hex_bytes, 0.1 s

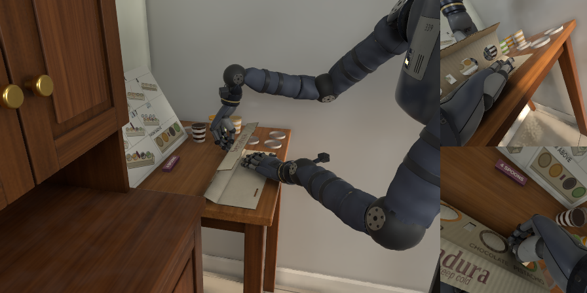R 31 456 1044, 42 88 -21, -85 46 24, 0, tips 16 50 119, 21 59 126, 4 60 126, -13 59 122, -28 61 109. L 150 549 981, -8 88 47, 54 44 -72, 29, tips 56 -104 74, 26 -143 97, 5 -151 104, -17 -144 98, -40 -123 84. Base. Camera 1302, 0 40 92, 100 1 0

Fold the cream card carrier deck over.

8037A8824800800800CB38017D980F800800800800800800800800800800800800800800800800800800B578008008008008008007F58017F48087ED7F8800800800800800800
